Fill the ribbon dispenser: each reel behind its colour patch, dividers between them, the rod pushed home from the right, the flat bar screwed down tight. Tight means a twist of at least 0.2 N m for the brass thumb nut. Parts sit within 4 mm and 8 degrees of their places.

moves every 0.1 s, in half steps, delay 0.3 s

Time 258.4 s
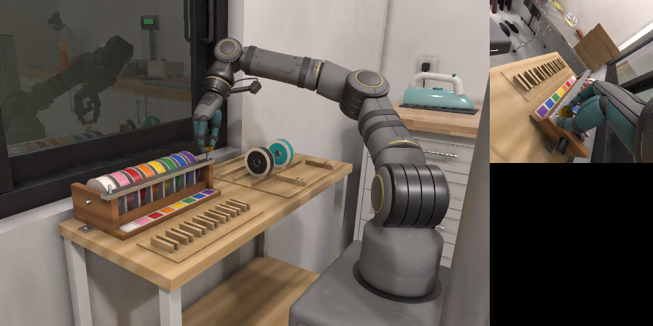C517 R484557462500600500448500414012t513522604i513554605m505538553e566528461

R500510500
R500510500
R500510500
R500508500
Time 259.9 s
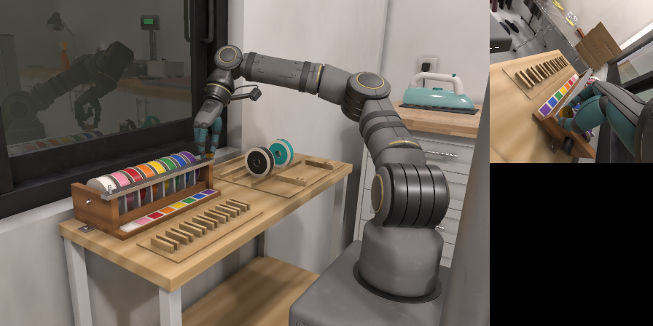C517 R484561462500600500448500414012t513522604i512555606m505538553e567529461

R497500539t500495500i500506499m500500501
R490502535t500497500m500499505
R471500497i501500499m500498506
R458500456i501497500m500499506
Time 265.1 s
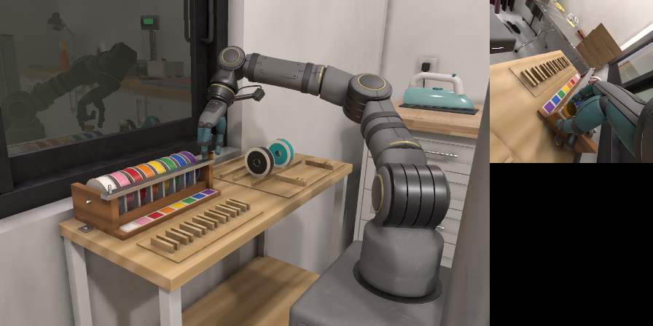C517 R485562465500600500449500414022t513517604i513567606m505536563e568530462

R474500446
R500500462i500501500
R525500479
R532498482
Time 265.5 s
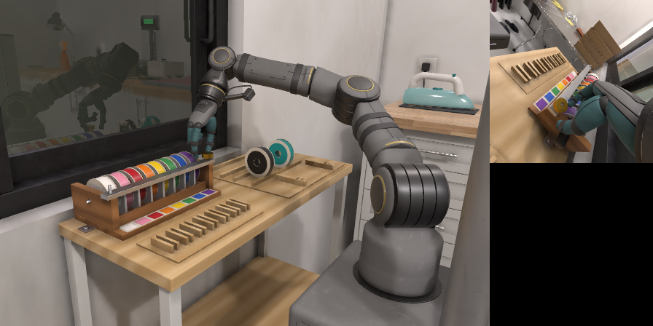C517 R480562464500600500449500414019t513517604i513560605m505536563e563531462

R531498474
R530498473t507504500
R537498504t508507500
R546500542t506509500
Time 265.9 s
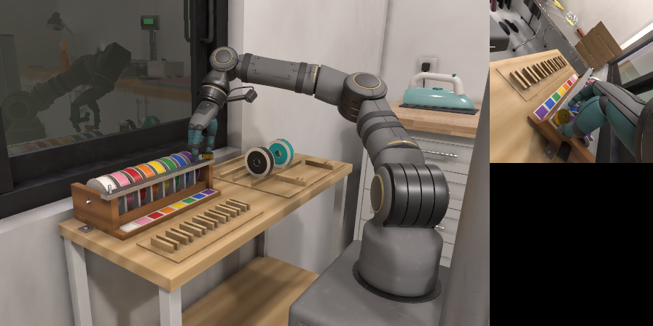C517 R482562460500600500449500414024t508512604i513562605m505536563e566529461

R527500553t502506500
R500500538t499501500
R475500521t498499500
R468500518t498498500
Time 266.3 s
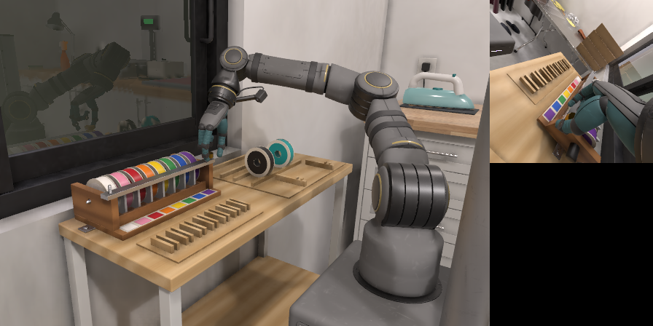C517 R488562461500600500449500414019t515517604i513562605m505536563e571529461

R469500529i499498500
R474500536t499499500i499495500
R483500530
Ri500492500
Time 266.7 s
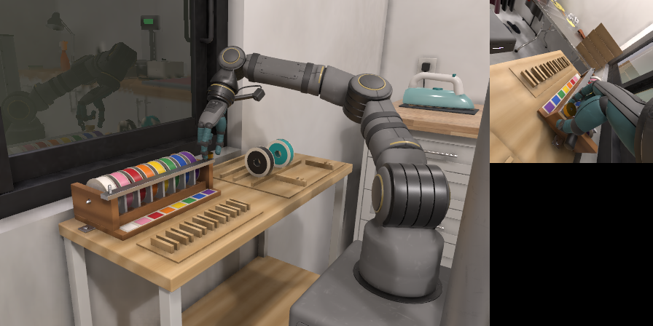C517 R485562465500600500449500414022t514517604i513567605m505536563e568530462

R498500509i501493499
hold
hold
hold
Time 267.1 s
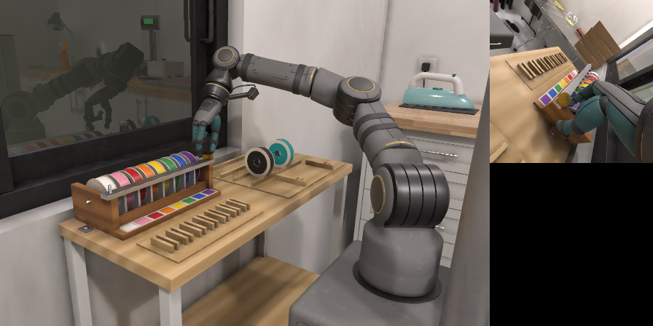C517 R483562469500600500449500414020t513517604i512562606m505536563e563531462

Ri500499500
Ri500500501
Ri500501500
Ri500501500
hold
Ri500501500
hold
Ri500501500
Ri500501500
hold
R489500481i500501500
R470500448
R469498434
R490498448
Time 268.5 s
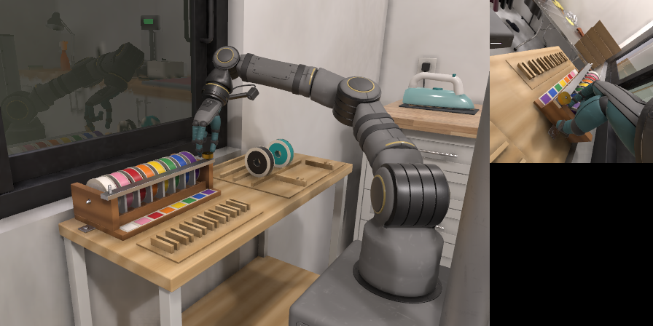C517 R483562469500600500449500414020t513516604i513562605m505536563e563531462

R515498471
R529500483
R533500478t503502500
R529500467t505503500
